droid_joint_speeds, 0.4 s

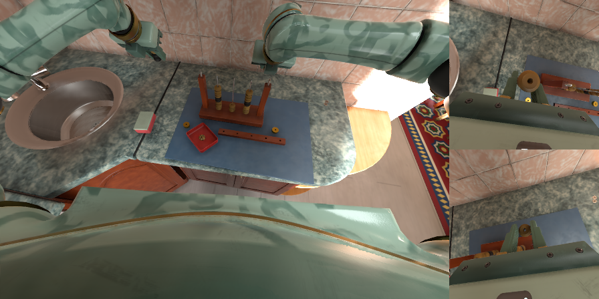R joints 92 27 -94 101 76 -97 -65, 579 -107 236, 66 -8 -75, -12 -99 0, 25. L joints 77 51 -66 106 88 -96 -107, 565 252 263, 54 -6 -84, -11 -99 -1, 26. Torso joints 424. Base. Camera 101 4 559, 44 3 -90, 7 -100 0

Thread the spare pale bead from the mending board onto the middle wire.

[0.05, -0.53, -0.03, -0.18, 0.18, -0.29, 0.40, 0.82, 0.00, 0.00, 0.00, 0.00, 0.00, 0.00, 0.00, 0.82, 0.000, 0.000, 0.000, 0.000]
